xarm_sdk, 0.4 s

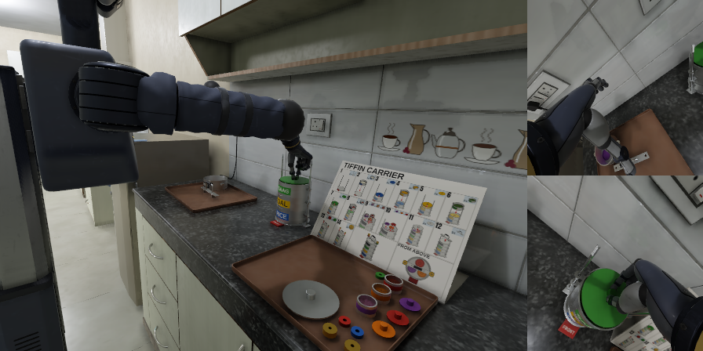R 708 -31 188, 0 2 -100, 99 12 0, 4, tips 15 33 124, 16 58 126, 7 45 63, -11 43 56, -22 42 51. L 631 281 318, 5 0 -100, -100 3 -5, 96, tips 15 36 106, 21 -129 107, 4 -131 108, -12 -130 105, -31 -124 85. Base. Camera -26 -742 426, 61 76 -23, 78 -62 4
right.set_servo_cartesian([708.2, -30.8, 188.1, -180.0, -1.3, 97.0])
right.set_gripper_position(37)
right.move_thumb(14.9, 32.5, 124.4)
right.move_index(15.7, 58.2, 125.8)
right.move_middle(6.8, 45.3, 62.8)
right.move_ring(-10.5, 42.6, 55.9)
right.move_little(-22.0, 41.8, 50.9)
left.set_servo_cartesian([630.5, 280.9, 317.9, -177.4, 0.1, -91.6])
left.set_gripper_position(850)
left.move_thumb(15.4, 36.5, 106.1)
left.move_index(21.4, -129.5, 106.7)
left.move_middle(3.8, -130.7, 108.0)
left.move_ring(-12.3, -130.5, 104.6)
left.move_little(-30.5, -123.8, 85.0)
base.move(0.0, 0.0, 0.0)

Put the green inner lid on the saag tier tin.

right.set_servo_cartesian([708.1, -30.2, 163.6, -179.9, -1.3, 97.0])
right.set_gripper_position(0)
right.move_thumb(19.0, 64.9, 109.7)
right.move_index(21.8, 27.8, 110.7)
right.move_middle(6.8, 45.4, 62.7)
right.move_ring(-10.7, 42.8, 55.5)
right.move_little(-21.6, 41.9, 51.1)
left.set_servo_cartesian([630.5, 280.7, 317.9, -177.4, 0.1, -91.6])
left.move_thumb(15.0, 36.9, 105.7)
left.move_middle(4.5, -130.7, 107.3)
left.move_ring(-12.3, -130.5, 104.7)
left.move_little(-31.2, -125.3, 83.6)
